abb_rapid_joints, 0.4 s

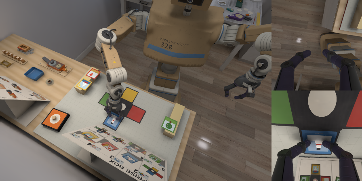R joints 102 21 -112 66 -69 4 58, 551 -273 30, 24 -6 -97, 21 98 0, 28, tips 0 -23 146, 0 21 146. L joints 144 37 -120 106 -84 39 -121, 364 305 217, 0 0 -100, -3 -100 0, 28, tips 0 22 146, 0 -22 147. Torso joints 458. Base. Camera 844 -81 831, -53 -12 -84, -25 97 2
T_ROB_R: MoveAbsJ [102.2,21.2,-112.2,65.7,-69.2,4.0,58.4], vmax, fine, tool0;
T_ROB_R: g_MoveTo 28.0;
T_ROB_R: Set_thumb [0.0,-23.2,145.8];
T_ROB_R: Set_index [0.0,21.3,146.1];
T_ROB_L: MoveAbsJ [143.6,36.9,-120.3,106.0,-83.6,38.7,-121.3], vmax, fine, tool0;
T_ROB_L: g_MoveTo 27.7;
T_ROB_L: Set_thumb [0.0,22.4,146.3];
T_ROB_L: Set_index [0.0,-21.9,146.6];
Set_torso [458.4];
Set_base [0.0,0.0,0.0];

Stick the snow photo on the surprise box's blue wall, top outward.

T_ROB_R: MoveAbsJ [101.5,14.4,-114.4,52.2,-68.9,9.6,52.7], vmax, fine, tool0;
T_ROB_R: g_MoveTo 30.2;
T_ROB_R: Set_thumb [0.0,-24.0,146.3];
T_ROB_R: Set_index [0.0,22.6,146.4];
T_ROB_L: MoveAbsJ [143.7,36.9,-120.3,106.0,-83.7,38.8,-121.3], vmax, fine, tool0;
T_ROB_L: Set_thumb [0.0,22.4,146.4];
T_ROB_L: Set_index [0.0,-22.2,146.7];
Set_base [0.2,0.1,0.0];
